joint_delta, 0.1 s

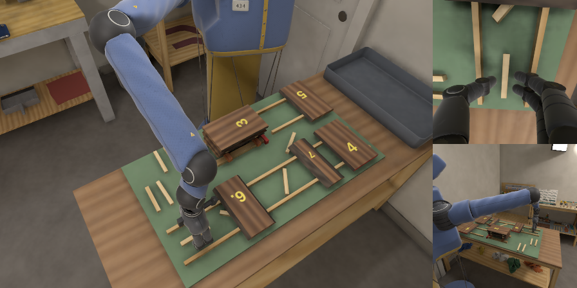R joints 104 30 -126 71 -67 21 106, 946 -333 52, 0 -1 -100, 91 42 -1, 33, tips 0 -28 177, 15 27 178, -15 27 178. Torso joints 706. Base. Camera 1326 -326 1032, -59 9 -80, 14 99 1

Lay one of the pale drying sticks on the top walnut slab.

R488499502497506492501491t500505500i500496500m500495500
